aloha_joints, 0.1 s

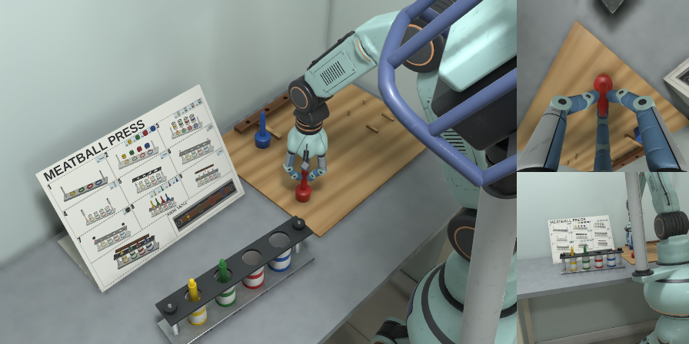R joints 11 17 117 3 37 -10, 394 -81 97, 0 0 -100, 100 -6 0, 11, tips 0 -14 146, 12 7 146, -11 6 146. Torso joints 239. Base. Camera -61 787 1128, 39 -57 -73, -83 -56 0
[0.196, 0.289, 2.048, 0.057, 0.642, -0.181, 0.08, 0.000, -0.014, 0.146, 0.012, 0.007, 0.146, -0.011, 0.006, 0.146, 0.239, 0.000, 0.000, 0.000]

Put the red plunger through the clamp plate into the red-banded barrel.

[0.187, 0.247, 2.043, 0.051, 0.688, -0.167, 0.00, 0.000, -0.005, 0.142, 0.002, 0.001, 0.140, -0.002, 0.001, 0.141, 0.239, 0.000, 0.000, 0.000]
